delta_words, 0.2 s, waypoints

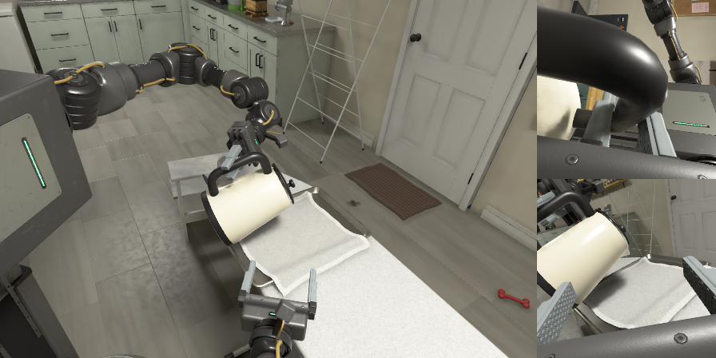R 40 542 447, 16 -3 99, 99 0 -16, 108. L -81 457 674, -36 22 -90, -31 -94 -11, 23. Camera 1596, 1 58 81, 100 -3 0

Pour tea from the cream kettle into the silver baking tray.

R left 1 up 1 tipaway 0 L right 7 away 3 tipnear 1 ccw 1 tipleft 2 close 10
